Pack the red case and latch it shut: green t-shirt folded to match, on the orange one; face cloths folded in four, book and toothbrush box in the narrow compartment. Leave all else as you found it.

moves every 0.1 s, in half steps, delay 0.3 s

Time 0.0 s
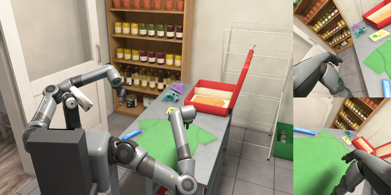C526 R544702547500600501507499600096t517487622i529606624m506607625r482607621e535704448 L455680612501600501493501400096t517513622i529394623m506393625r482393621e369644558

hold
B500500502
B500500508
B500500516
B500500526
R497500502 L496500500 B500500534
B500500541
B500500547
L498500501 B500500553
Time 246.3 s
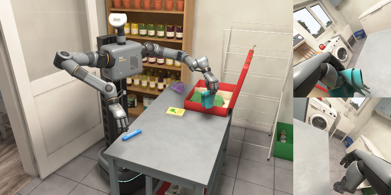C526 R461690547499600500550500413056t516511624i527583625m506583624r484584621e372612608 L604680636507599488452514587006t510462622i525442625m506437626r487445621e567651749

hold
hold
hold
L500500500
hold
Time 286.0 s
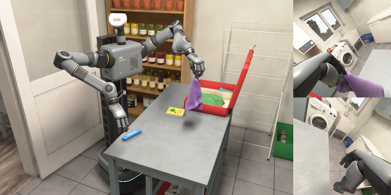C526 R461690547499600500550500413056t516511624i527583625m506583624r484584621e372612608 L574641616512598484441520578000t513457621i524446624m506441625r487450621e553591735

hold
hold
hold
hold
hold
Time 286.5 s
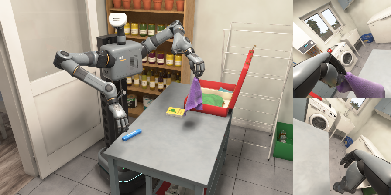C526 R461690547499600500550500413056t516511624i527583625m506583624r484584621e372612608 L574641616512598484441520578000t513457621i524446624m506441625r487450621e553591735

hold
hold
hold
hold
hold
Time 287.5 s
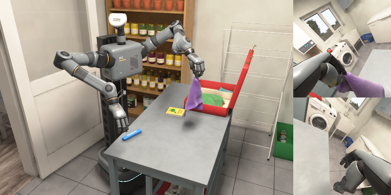C526 R461690547499600500550500413056t516511624i527583625m506583624r484584621e372612608 L574641616512598484441520578000t513457621i524446624m506441625r487450621e553591735

hold
hold
hold
hold
hold
R513496506506494498500t500499500i500501500 L492500505499510498500
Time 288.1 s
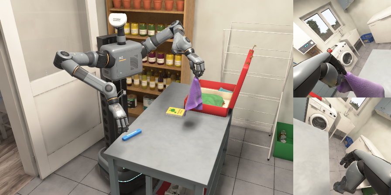C526 R461690547499600500550500413056t516511624i527583625m506583624r484584621e372612608 L574641616512598484441520578000t513457621i524446624m506441625r487450621e553591735

R528492513511486495500m500501500r500501500 L482500509499520498500e499492520
R533490517515482493500i500501500 L480502513500522500500e498492523
R533492517515482493500t500499500i500501500m500501500r500501500 L480500513500522500500
R533492517515482493500m500501500 L479502511500522500500
R534494519515482493500t501498500i500501500m500501500r500501500 L478500510498522501500
R533494517513482494500 L479502511498522501500
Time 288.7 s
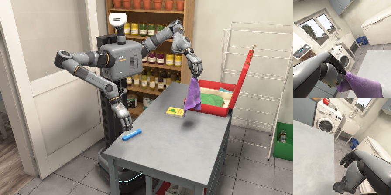C526 R466688550502600508559505419058t516510624i527584625m506584624r484584621e374611607 L570641618510598482452521585000t514457621i524446624m506441625r487450621e553590738

R534494519513482494500i500501500m500501500r500501500 L479502511500522500500
R535496520515484493500t500499500 L480500510500522500500
R535498520516484495500i500501500m500501500r500501500 L480500510500522500500e495494515
R535498520516482495500 L479502511500522500500e495494515
R537498521515482493500 L479500511498524501500e500500514
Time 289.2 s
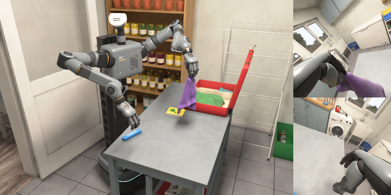C526 R475687556506597522572511431061t517508624i527585625m506585624r484585621e378611604 L564642620507598480470521593000t514457621i524446624m506442625r487450621e554592743

R536500522513482494500 L480502510498522501500e500500512
R537500524513482494500 L480502510500522500500e497496509
R538502525515484493500 L479502511500522500500
R538502525515484493500 L479502511500522500500
R536502527515482493500 L480500510500522500500
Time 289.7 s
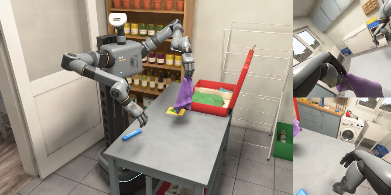C526 R485686562506593535583515446062t517508624i527586625m506586624r484586621e385612600 L558642623502597478490522597000t514457621i524446624m506442625r487450621e553591747

R536502527513482494500 L480500510500522500500e499500503
R539502527513482494500 L480502510500522500500e499498503
R540502529516482495500 L479502511500522500500e501502502
R540504529516484495500 L480502510500522500500e501502502
R540504529515484493500 L480500510498522501500e502504499
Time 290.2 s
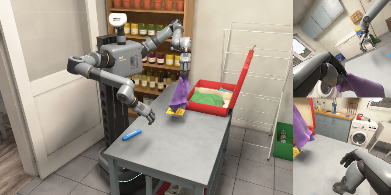C526 R495687570504588548591516463062t517508624i527586625m506586624r484586621e394616596 L553642626498597478510522597000t514457621i524446624m506442625r487450621e553592749

R540504532513482494500 L480500510499522503500e502502499
R540504532513482494500 L479502511501522502500e501502497
R542504532515484493500 L479500511500522500500e502504496
R542506532515484493500 L480502510500522500500
R541506533515482493500 L480502510500522500500
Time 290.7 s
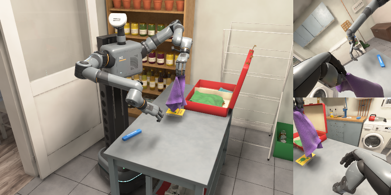C526 R506688578499580560597515481062t517508624i527586625m506586624r484586621e404622592 L547643628493597478530523593000t514457621i524446624m506442625r487450621e554592749

R542506535515482493500e551526498 L480502510500522500500
R544508536513484494500e556522502 L479500509500522500500t506476488
R546508537513484494500e558528505 L479500509500522500500
R544510538513482494500e556544509 L480502510501522502500
R544512538515482493500e559548514 L479502511501522502500e498498489
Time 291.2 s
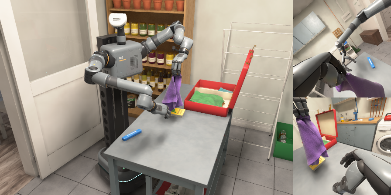C526 R517689588493572570599511498062t517508624i527586625m506586624r484586621e417630591 L541643631489597480548523585000t514457621i524446624m506442625r487450621e555594748

R544514538516484495500 L479502511500522500500
R545510540514484496500 L479498509498522501500
R546512542513482494500e571540533 L480502510498522501500
R545512540513484494500 L480502510500522500500
R526510526509490496500
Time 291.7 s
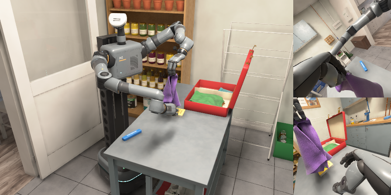C526 R528692598485562577599505516062t517508624i527586625m506586624r484586621e434640595 L536644634485597482564523573000t515457621i524446624m506442625r487450621e555594746

L496500500
hold
hold
hold
L501500502
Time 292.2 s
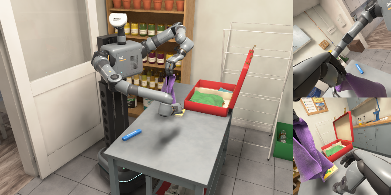C526 R535693605479557580597500526062t517508624i527586625m506586624r484586621e448647601 L533644635482597484572524565000t515457621i524446624m506442625r487450621e556595744

L501500502500502500500
hold
hold
hold
hold
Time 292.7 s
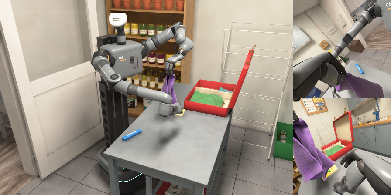C526 R535693605479557580597500525062t517508624i527586625m506586624r484586621e448647601 L533644635482597484573524564000t515457621i524446624m506442625r487450621e556595744

hold
hold
hold
hold
hold
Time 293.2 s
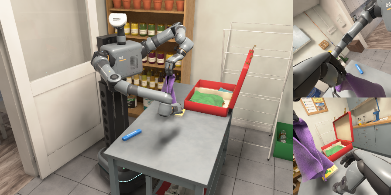C526 R535693605479557580597500525062t517508624i527586625m506586624r484586621e447647601 L532644635482597484573524564000t515457621i524446624m506442625r487450621e556595744

hold
hold
hold
hold
hold
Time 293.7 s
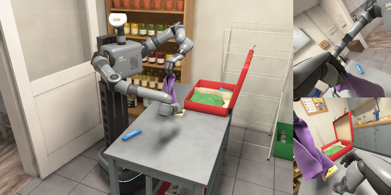C526 R535693605479557580597500525062t517508624i527586625m506586624r484586621e447647601 L532644635482597484573524564000t515457621i524446624m506442625r487450621e556595744

hold
hold
hold
hold
hold
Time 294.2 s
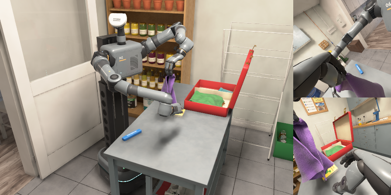C526 R535693605479557580597500525062t517508624i527586625m506586624r484586621e448647601 L532644635482597484573524564000t515457621i524446624m506442625r487450621e556595744

hold
hold
hold
hold
hold
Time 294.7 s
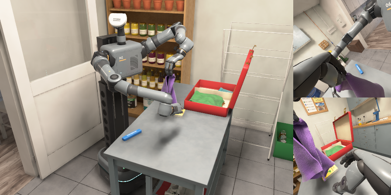C526 R535693605479557580597500525062t517508624i527586625m506586624r484586621e448647601 L532644635482597484573524564000t515457621i524446624m506442625r487450621e556595744

hold
hold
hold
hold
hold
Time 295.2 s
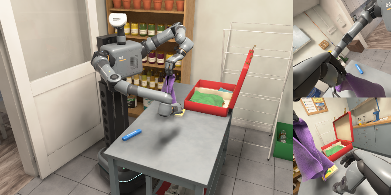C526 R535693605479557580597500525062t517508624i527586625m506586624r484586621e448647601 L532644635482597484573524564000t515457621i524446624m506442625r487450621e556595744

hold
hold
hold
hold
hold
hold
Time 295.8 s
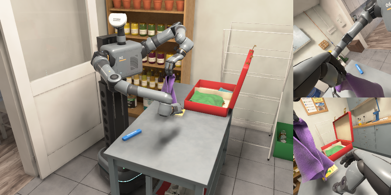C526 R535693605479557580597500525062t517508624i527586625m506586624r484586621e448647601 L532644635482597484573524564000t515457621i524446624m506442625r487450621e556595744

hold
hold
hold
R492500513502506499500t500501500r500499500
R481500526503512501500t500505500i500497500m500499500r500498500
R475502531506514501500t500502500i500498500m500498500
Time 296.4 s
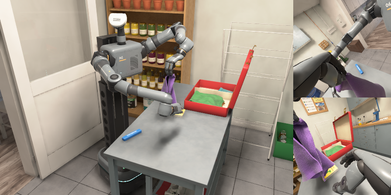C526 R535693605479557580597500525062t517508624i527586625m506586624r484586621e448647601 L532644635482597484573524564000t515457621i524446624m506442625r487450621e556595744

R477502531507514500500t500505500i500497500r500497500e435520485
R481502529506512501500t500513499i499493500m500495500e444520491
R485502529506510501500t499500500i500499500m500500501r500497500
R489502526506510501500t500505500i500496500m500497500
R492504524506508501500t500497500i500499500m500497500r500498500
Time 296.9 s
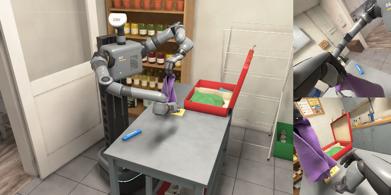C526 R531694611486554583599500516057t517511624i527583625m506584624r484584621e433649596 L532644635482597484573524564000t515457621i524446624m506442625r487450621e556595744

R494504523504508500500t500502500i500498500m500499500r500498500
R494506523504506500500t500506499i500496499m500498499r500496500
R495508522504506500500t500499500i500499500m500499500r500497500
R497508521504506500500t500505500i500496500m500497500r500496500
R499512520503506501500t500499500i500499500m500498500r500498500
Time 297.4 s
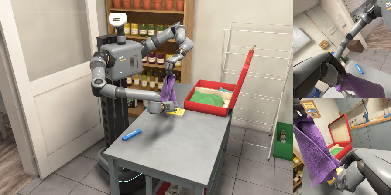C526 R528694618493550586600500508047t517516624i526579625m506580625r484581621e424651595 L532644635482597484573524564000t515457621i524446624m506442625r487450621e556595744

R499514520503504501500t500501500i500497500m500495500r500497500
R501514521503502501500t500502500m500499500
R505512518503502501500t501510499i500495500m500498500r500498500
R504508509t500501500i500499500
Rt500497500i500501500m500498500
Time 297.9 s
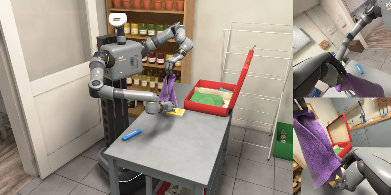C526 R528697624498547588600500503040t517519623i526575624m506577624r485576621e420653595 L532644635482597484573524564000t515457621i524446624m506442625r487450621e556595744

Rm500498500
Ri500501500
hold
hold
hold
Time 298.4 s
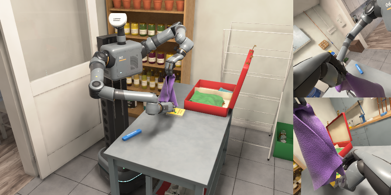C526 R528699627498546589600500502037t517521623i526574625m506574624r485574621e420655596 L532644635482597484573524564000t515457621i524446624m506442625r487450621e556595744

hold
hold
hold
hold
hold
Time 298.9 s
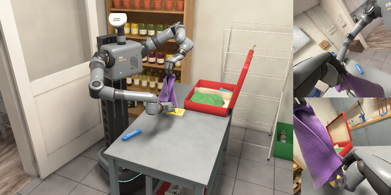C526 R528699626498546589600500502038t517520623i526574625m506574624r485574621e420655596 L532644635482597484573524564000t515457621i524446624m506442625r487450621e556595744

hold
hold
R498500501
hold
hold
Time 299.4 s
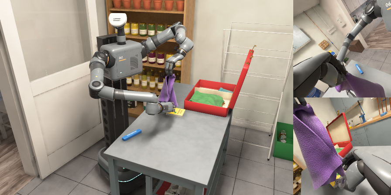C526 R528699626498546589600500502038t517520623i526574625m506574624r485574621e420655596 L532644635482597484573524564000t515457621i524446624m506442625r487450621e556595744

R501496502t500502500i500498500m500498500r500498500
R500494504t500503500m500499500r501494500
R500494504t501513498i499493499m500497499
R500496504t500503500i500496500m500496500
R499496503t500502500i500496500m500496500r500496500
Rt499500501i500497500m500496500
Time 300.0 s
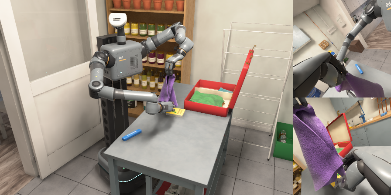C526 R528698627498546589600500502034t517522623i526572625m506573624r485570621e420654596 L532644635482597484573524564000t515457621i524446624m506442625r487450621e556595744

R498498501i500497500m500496500r500498500
Rt500503500m500499500r500497500
Rt501513497i499493498m500497499
Rt500503500i500497500m500497500
Rt501506499i500497500m500498500
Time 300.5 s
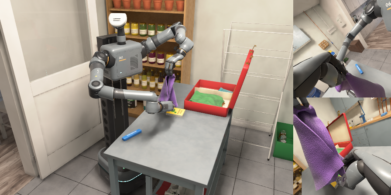C526 R528697627498546589600500502022t517527623i525566624m506566624r486566621e419654595 L532644635482597484573524564000t515457621i524446624m506442625r487450621e556595744

Rt500496502i500502501m500500501
Rt500501500i500499500m500499500
Rt501510497i500494498m500496499r500497500
Rt500501500i500498500m500496500
Rt500505499i500498500m500499500
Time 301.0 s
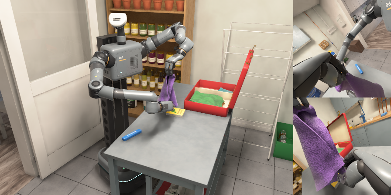C526 R528697628498546589600500502014t517533623i525562624m506564624r486563621e419654595 L532644635482597484573524564000t515457621i524446624m506442625r487450621e556595744

Rt501512496i500494498m500497499r500497500
Rt503523490i499487495m500494497r500496500
Rt503522490i499487495m500493497
Rt503522490
Ri499486495m500494498r500499500
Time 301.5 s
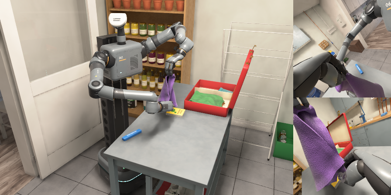C526 R528697628498546589600500502002t518541621i525558623m506560623r486559621e419654595 L532644635482597484573524564000t515457621i524446624m506442625r487450621e556595744

Rt503522489i499485494r500499500
Rt503522489i499484494m500493498r500498500
Rt503523489
hold
Ri499483493m500493497r500499500
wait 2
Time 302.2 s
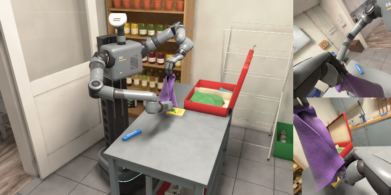C526 R528697628498546589600500502000t518542621i525559624m506559623r487555621e419654595 L532644635482597484573524564000t515457621i524446624m506442625r487450621e556595744

hold
R504498476492506503500e500480493 L503504498
R507494452483512504500e500466488 L506510498501498497500
R508492442482514505500 L508514497500498496500
R505492445482514505500 L508512497
R501490450480514506500 L506512498501500497500
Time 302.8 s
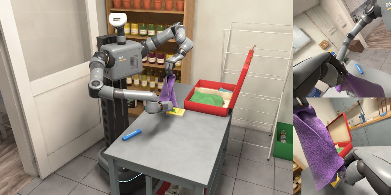C526 R528697626499548588600501500000t518542621i525559624m506558623r487554621e419652595 L533645635482597484573524564000t515457621i524446624m506442625r487450621e556595743

R498488453480514506500 L506512498500500496500
R496488457480514506500 L506512498500498496500
R493486459480514506500 L506512498500498496500
R489484464482514505500 L508512497500500496500
R487484468482514505500e476452496 L508512497500500496500
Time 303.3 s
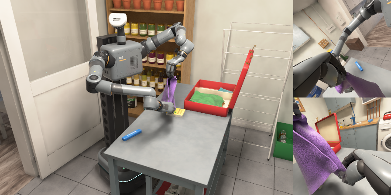C526 R530696611508563578599505487000t517542621i525559624m506559623r487554621e417643593 L535648635486598484573521565000t515457621i524446624m506442625r487450621e556596743

R482484469480514506500e477450498 L508512497501500497500
R479482471480514506500e477446501 L506512498501500497500
R474480474480514506500t503523489e473446503 L506512498501500494500
R469476475480514506500 L506512498
R466472477480514506500 L508510497500498496500
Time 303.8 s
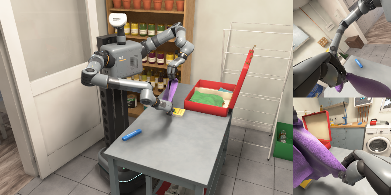C526 R527692601514576564596506473000t517542621i525559624m506559623r487554621e412632591 L537652634489598484573519566000t515457621i524446624m506442625r487450621e556596742

R465472482482514505500m500492497 L508512497500498496500
R465472487483514506500 L506512498500500496500
R467470490481514508500 L508512497500500496500i499513494
R471470495480514506500t504523489r500499500 L508512497
R474472500480514506500 L508512497501500497500r500501500
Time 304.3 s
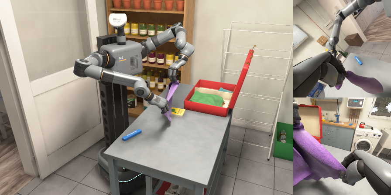C526 R519686594517587546591504459000t517542621i525559624m506559624r487554621e403618593 L539655633493599484573516566000t515454621i524450623m506442625r487450621e556596741

R479472504481514508500 L508512497501500494500
R483472506483514506500 L508512497
R484472508482514505500 L506512498500500496500
R483472511480514506500 L509512499500500496500
R483472511480514506500 L508512497500498496500
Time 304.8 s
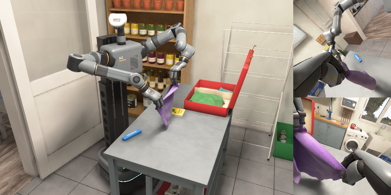C526 R512678592517595528585500447000t517543621i525559624m506559624r487553621e394612596 L541658632497599484574513566000t515454620i524450623m506442625r487450621e556597740

R485470510480514506500 L508512497500498496500
R485470510480514506500 L506512498501500494500
R483470511480514506500t504523489 L508512497
R483472511481514508500 L508512497500500496500
R486474511483512506500 L508512497
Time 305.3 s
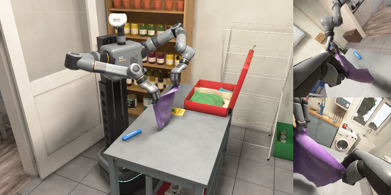C526 R507671594515599508577493437000t517543621i525559624m506559624r487553621e391610598 L543662632501599484574510567000t514454620i524450623m506442625r487451621e556597739

R491482508488508503500 L504508500
hold
hold
hold
hold
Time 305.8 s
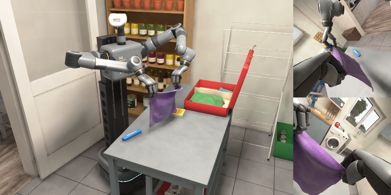C526 R503664596511599490569486430000t516543621i525559624m506559624r487553621e391608599 L545665631504599485574508567000t514454620i524450623m506442625r487451621e556597737

hold
hold
hold
L500498500
hold
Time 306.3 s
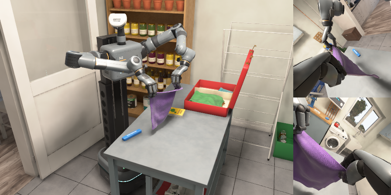C526 R503664596510599490569486429000t516543621i525559624m506559624r487553621e391608599 L545665631504599485574508567000t514454620i524450623m506442625r487451621e556597737

hold
hold
hold
hold
hold
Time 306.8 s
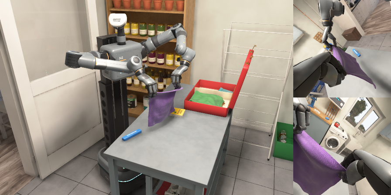C526 R503664596510599490569486430000t516543621i525559624m506559624r487553621e391608599 L545665631504599485574508567000t514454620i524450623m506442625r487451621e556597738

hold
hold
hold
hold
hold
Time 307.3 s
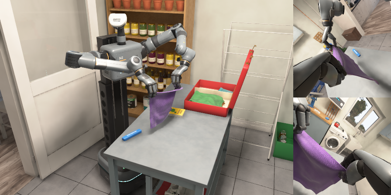C526 R503664596510599490569486430000t516543621i525559624m506559624r487553621e391608599 L545665631504599485574508567000t514454620i524450623m506442625r487451621e556597738

hold
hold
hold
hold
hold
